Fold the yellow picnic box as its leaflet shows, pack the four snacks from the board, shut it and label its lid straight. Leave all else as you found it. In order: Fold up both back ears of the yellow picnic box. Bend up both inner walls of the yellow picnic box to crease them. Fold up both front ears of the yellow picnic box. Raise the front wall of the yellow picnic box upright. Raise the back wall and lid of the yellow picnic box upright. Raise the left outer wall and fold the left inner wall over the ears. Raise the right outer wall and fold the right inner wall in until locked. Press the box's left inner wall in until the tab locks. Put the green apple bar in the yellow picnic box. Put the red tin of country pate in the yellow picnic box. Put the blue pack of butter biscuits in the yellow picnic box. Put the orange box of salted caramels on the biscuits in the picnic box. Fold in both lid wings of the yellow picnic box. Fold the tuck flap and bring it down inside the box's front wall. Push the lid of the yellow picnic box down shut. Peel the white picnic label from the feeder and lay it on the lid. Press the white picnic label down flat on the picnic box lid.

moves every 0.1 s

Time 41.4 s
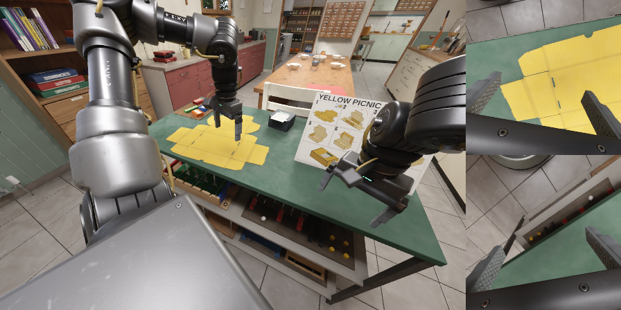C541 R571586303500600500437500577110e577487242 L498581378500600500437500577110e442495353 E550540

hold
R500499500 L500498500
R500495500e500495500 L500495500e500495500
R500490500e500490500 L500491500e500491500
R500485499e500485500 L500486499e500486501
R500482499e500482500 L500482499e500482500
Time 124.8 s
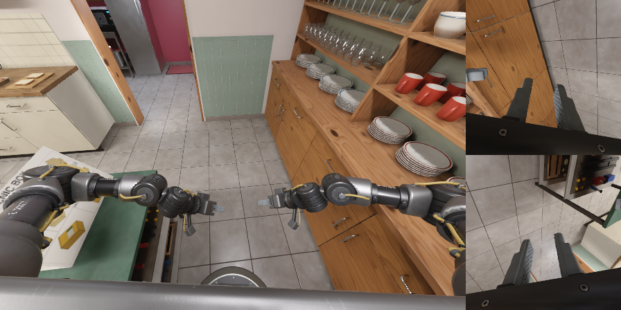C549 R534659323441576526420450467031e634589288 L490658316561577522423550540030e385591305 E502549

B476500514
B467499518
B460499521
L499499498 B453499523
B447499526
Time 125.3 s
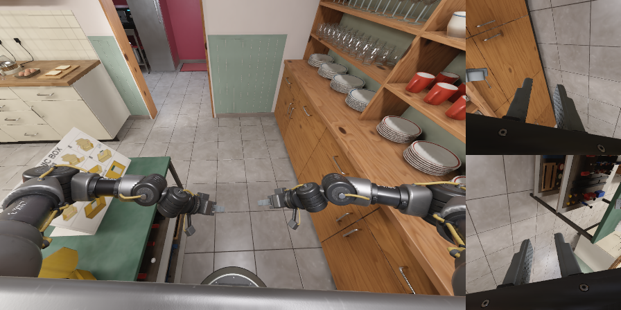C549 R534659323441576526420450467031e634589289 L490658317561577522423550540030e386591308 E502549

B442498530
B436498533
R499499498 B433498534
B430498535
B428497537
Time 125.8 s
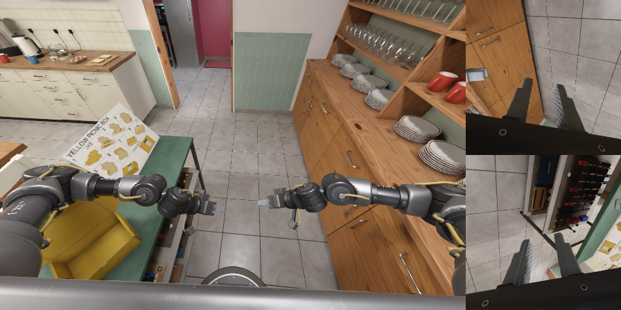C549 R533659323441576527420450467031e635589290 L490658317561576522423550540030e386591310 E502549

B429498536
B428498535
B430498535
B433498535
B435498533
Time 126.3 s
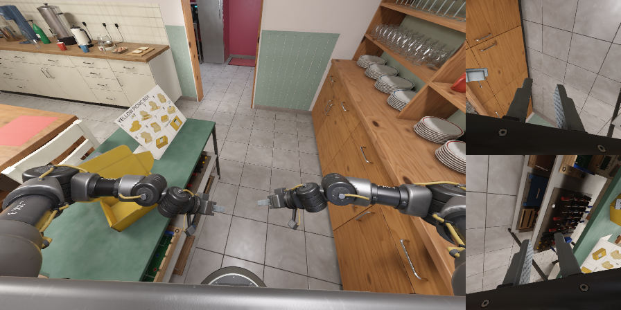C549 R533659323441576527420450467031e635589290 L490658317561576522423550540030e386591310 E502549

B440498531
B446498528
B452498524
B458499520
B466499515
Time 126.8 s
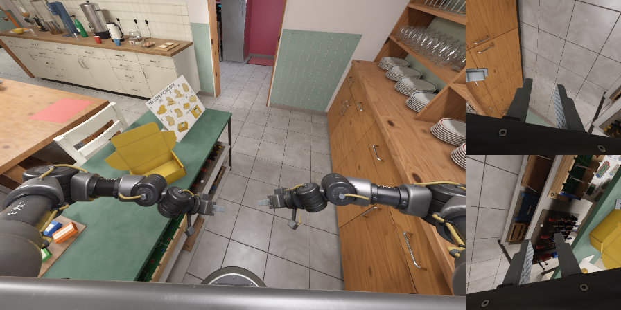C549 R533659324441576527420450466031e634590290 L490658317561576522423550540030e385591307 E502549

R501500501 B473499512
B481499509
B490500504
hold
hold
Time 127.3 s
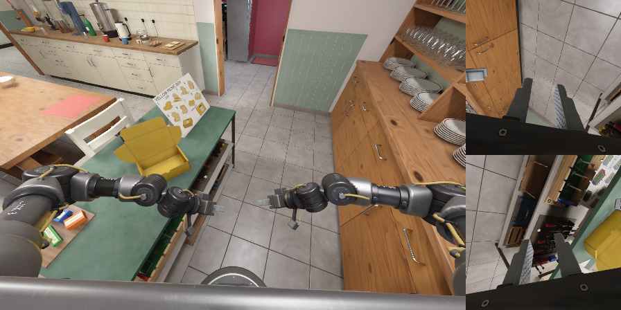C549 R534659323441576527420450466031e634589289 L490658317561576522423550540030e384591305 E502549

hold
R500500500
hold
hold
hold
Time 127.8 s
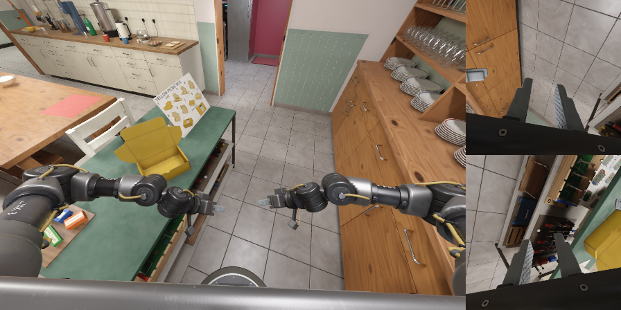C549 R534659324441576527420450466031e634589288 L490658317561576522423550540030e385591305 E502549

hold
E509497
E533490
E564481
E591474
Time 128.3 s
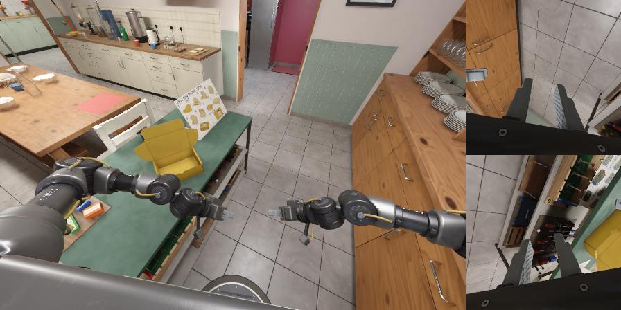C546 R548660317446576536416450480031e641590266 L504659317563576512430550551030e398592322 E511546

E600471
E587475
E556483
hold
hold
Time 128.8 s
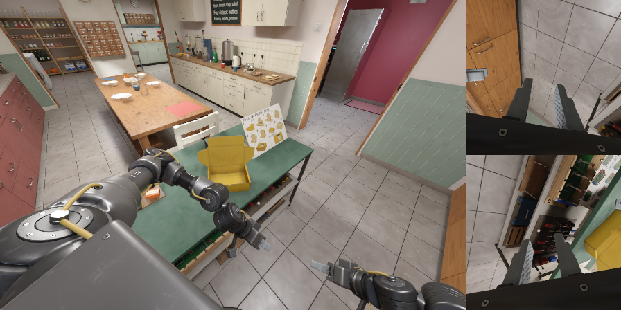C540 R576662294462576552414450510031e645593214 L534661310563577489453550573030e437594351 E532540

hold
hold
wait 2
L479501510500495502530
L458503519499490504500
L445504525499487506500
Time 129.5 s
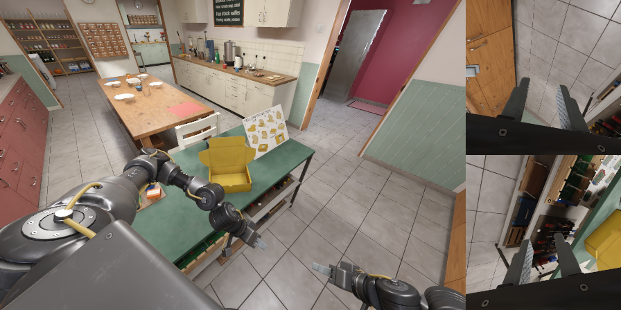C540 R576662293462576552414450511031e644593213 L527662313562578493447548569044e429593351 E532540

L446504524499487506500
L446504525500487506500e454480491
L448504524500487506500
L448503524499487506500
L446503524499486506500
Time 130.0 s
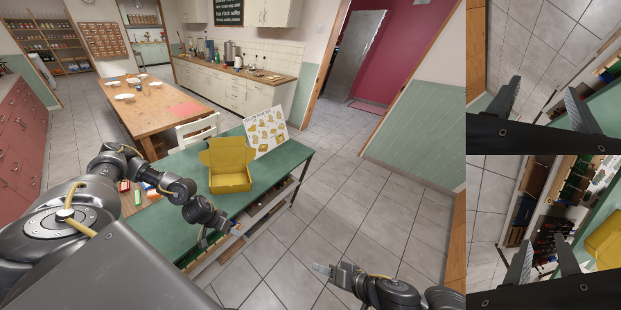C540 R576662293462576552414450511031e645593213 L500664326554584505428543554060e406583345 E532540

L445504525499487506500
L446504524499487506500
L446504525500487506500
L447503524500487505500
L446503524500487506500
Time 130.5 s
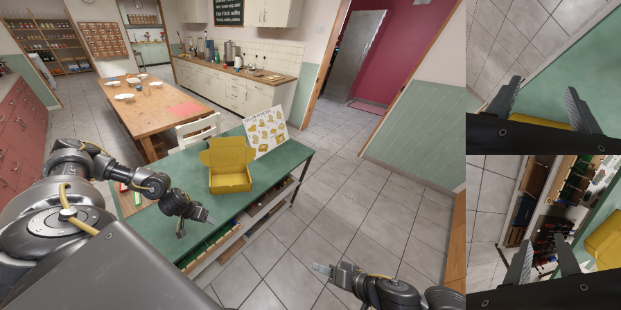C540 R576662293462576552414450511031e645593213 L473665338543589515414536536060e387573335 E532540

L445504524499486506500
L446504524499487506500
L445503524499487506500
L446503523499487506500
L446503523499486506500
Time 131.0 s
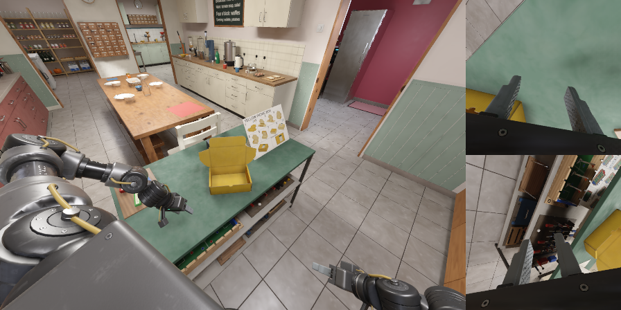C540 R576662293462576552414450511031e645593213 L446667350529593522405527514060e376563326 E532540

L446503524500486506500
L446503524500487506500
L445503523499487506500
L445503522499487506500
L445503523500487506500
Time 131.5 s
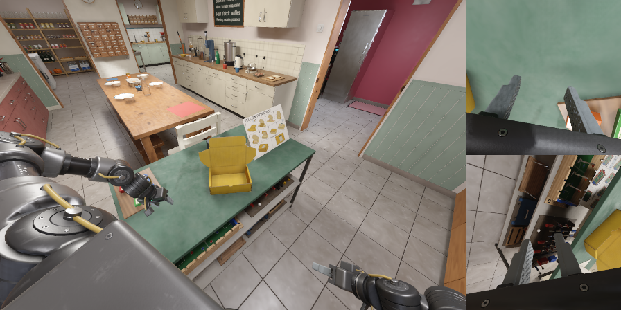C540 R576662293462576552414450511031e645593213 L418669362514596526402517491060e372557320 E532540

L446503523500487506500
L446502523499487506500
L446502522499487506500
L446502523499486506500
L446503522500486506500
